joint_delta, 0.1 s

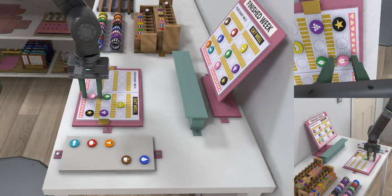R joints -11 45 108 0 27 109, 454 12 28, 0 0 -100, -99 15 0, 36. Torso joints 479. Camera 482 -629 564, 17 73 -66, 98 -18 5

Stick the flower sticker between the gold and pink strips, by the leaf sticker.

R500493493487512512500
